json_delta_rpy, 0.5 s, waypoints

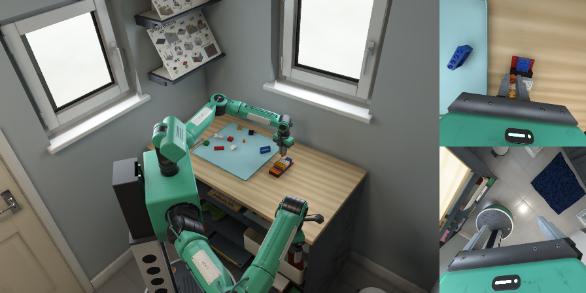R 447 -366 272, 0 0 -100, 0 -100 0, 110. L 682 369 75, 0 0 -100, 58 -82 0, 14. Base. Camera 123 -1094 1374, 11 78 -62, 98 -20 -8

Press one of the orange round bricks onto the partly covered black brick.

{"right": {"position": {"x": -0.1, "y": 0.1, "z": 0.0}}, "left": {"position": {"x": 0.5, "y": -0.6, "z": -18.0}, "grip": 0.00}}
